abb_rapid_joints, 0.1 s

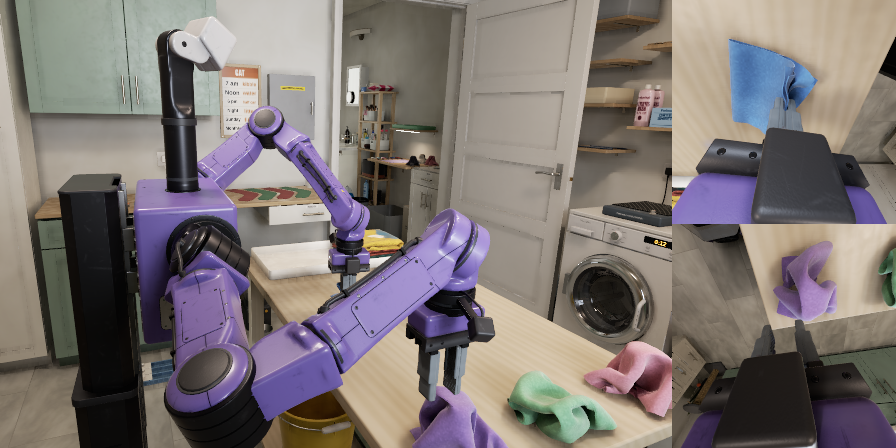R joints 138 106 62 118 -33 -146 -18, 352 -480 980, 0 1 -100, 100 3 0, 31. L joints 135 7 43 107 -30 -59 -20, 432 32 896, 0 0 -100, -99 15 0, 4. Torso joints 697. Base. Camera -8 -959 1357, 37 90 -24, 93 -37 2
T_ROB_R: MoveAbsJ [137.8,105.9,62.2,118.0,-32.8,-146.2,-18.2], vmax, fine, tool0;
T_ROB_R: g_MoveTo 31.5;
T_ROB_L: MoveAbsJ [134.9,7.4,43.1,107.0,-30.0,-58.8,-19.9], vmax, fine, tool0;
T_ROB_L: g_MoveTo 4.4;
Set_torso [697.4];
Set_base [0.0,0.0,0.0];

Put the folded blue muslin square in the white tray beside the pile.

T_ROB_L: MoveAbsJ [134.9,7.4,43.2,106.9,-30.0,-58.8,-19.8], vmax, fine, tool0;
T_ROB_L: g_MoveTo 1.6;
